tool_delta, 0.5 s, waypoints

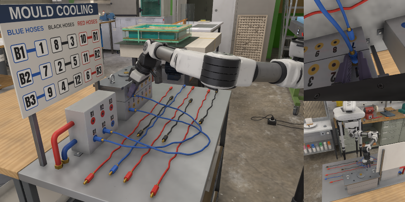R -95 366 971, -44 88 16, -38 -2 -93, 15. Base. Camera 489, -1 38 92, 100 2 0

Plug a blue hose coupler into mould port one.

R500500500500500500511 B500500500
